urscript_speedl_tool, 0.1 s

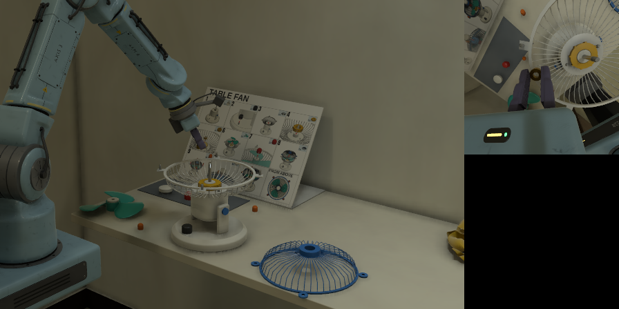R -69 515 1705, 44 89 12, 26 0 -97, 19. Camera 735, 1 30 95, 100 -2 0

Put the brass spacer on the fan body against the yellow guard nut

speedl(in_tool([-0.020, 0.173, -0.036, -0.10, 0.03, 0.28]), a=5)
rq_move(255)
